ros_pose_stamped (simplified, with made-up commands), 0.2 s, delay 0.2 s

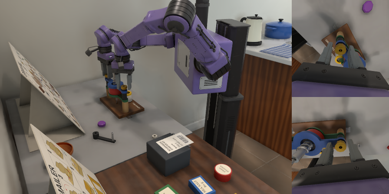R 509 -96 153, 0 0 -100, 50 -87 0, 43. L 435 78 152, 1 0 -100, 94 -33 1, 43. Base. Camera 489 1142 613, -13 -89 -44, -99 16 -2
right_pose: {position: {x: 0.5091, y: -0.0955, z: 0.1526}, orientation: {x: -0.966, y: -0.257, z: 0.002, w: 0.000}}
right_gripper: {position: 0.0426}
left_pose: {position: {x: 0.4350, y: 0.0782, z: 0.1525}, orientation: {x: 0.815, y: 0.579, z: 0.002, w: 0.003}}
left_gripper: {position: 0.0426}
base: {forward: 0.0000, left: 0.0000, turn_left: 0.000}

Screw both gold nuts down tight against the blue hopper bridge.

right_pose: {position: {x: 0.5095, y: -0.0955, z: 0.1533}, orientation: {x: -0.819, y: -0.574, z: 0.000, w: 0.002}}
right_gripper: {position: 0.0026}
left_pose: {position: {x: 0.4352, y: 0.0786, z: 0.1527}, orientation: {x: 0.657, y: 0.754, z: 0.000, w: 0.005}}
left_gripper: {position: 0.0000}
